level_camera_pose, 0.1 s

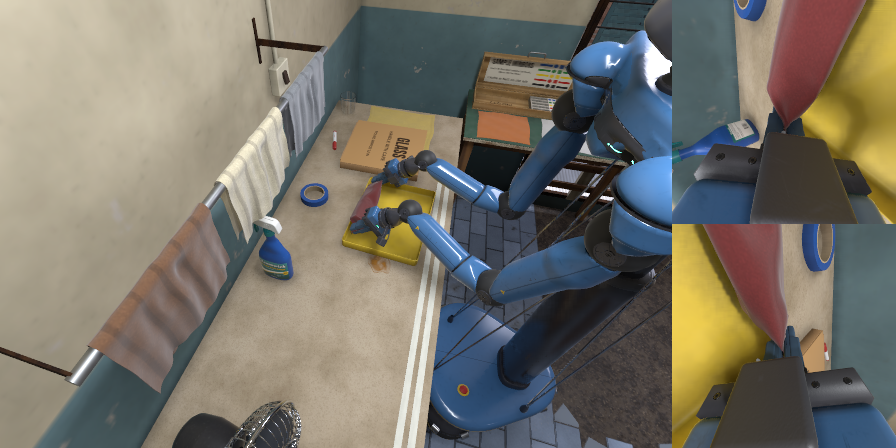R 149 940 1057, -72 65 26, -61 -76 22, 7. L 59 939 810, -72 65 26, 61 76 -22, 7. Base. Camera 1845, -1 75 66, 100 1 0
R537735514428565526439424522007 L515735453428565526561576478007 B500500500

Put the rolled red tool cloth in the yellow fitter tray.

R538737514428565526439424523005 L515737452428564526561576478004
